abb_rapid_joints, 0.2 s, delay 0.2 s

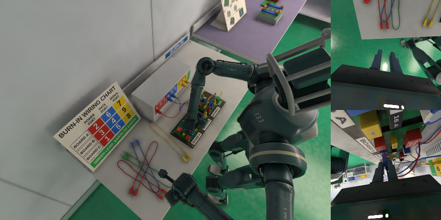R joints 96 0 -128 94 114 -101 19, 312 -123 81, -32 -72 -62, 91 -41 0, 13. L joints -26 104 31 116 103 -83 -7, 382 375 229, 7 -5 -100, -64 -77 -1, 22. Torso joints 418. Base. Camera 400 536 1055, 12 -55 -82, -98 -22 1
T_ROB_R: MoveAbsJ [95.9,-0.4,-127.8,93.5,113.8,-100.7,19.4], vmax, fine, tool0;
T_ROB_R: g_MoveTo 12.9;
T_ROB_L: MoveAbsJ [-26.1,104.2,30.6,115.5,103.3,-83.1,-7.5], vmax, fine, tool0;
T_ROB_L: g_MoveTo 22.3;
Set_torso [418.0];
Set_base [0.0,0.0,0.0];

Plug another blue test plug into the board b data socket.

T_ROB_R: MoveAbsJ [94.6,-0.5,-128.3,92.7,112.7,-99.8,19.2], vmax, fine, tool0;
T_ROB_R: g_MoveTo 0.0;
T_ROB_L: MoveAbsJ [-26.3,104.4,30.6,115.4,103.4,-83.0,-7.5], vmax, fine, tool0;
Set_base [0.1,0.0,0.0];
